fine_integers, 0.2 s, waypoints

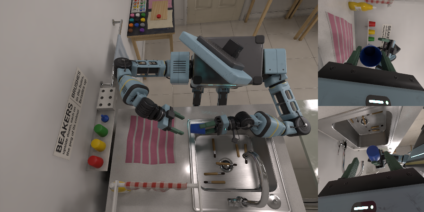R 438 -226 1150, 12 76 -64, -99 2 -16, 75. L 444 -124 1116, 26 -97 -4, -17 -9 98, 54. Base. Camera 743 -216 1975, -44 -14 -89, -9 99 -11
43791,-22595,114963,-17060,16076,6249,7509,44434,-12379,111636,16207,618,3434,5448,0,0,0

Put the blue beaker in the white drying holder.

43778,-22228,114813,-17061,16072,6243,7509,44394,-12380,111680,16217,525,3370,5151,-65,-8,0
